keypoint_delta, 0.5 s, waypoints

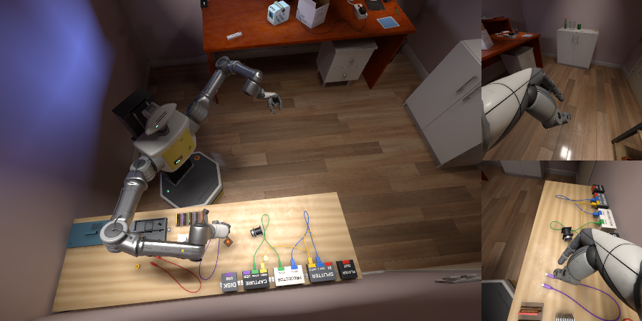R -143 1143 223, -23 88 42, 93 32 -18, 3, tips 16 36 134, 17 65 135, 6 47 80, -11 44 72. L 191 1093 901, 37 82 -44, -76 0 -64, 16, tips 15 -28 134, 16 -74 136, 7 -47 80, -11 -43 71. Base. Camera 1335, -3 89 45, 100 3 0

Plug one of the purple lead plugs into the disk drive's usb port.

R500500501496498500505501498t500499500i500500500m501500499r500500500 L501501501503500502496500497t500500500i500501500m500500500r500500500 B494491503
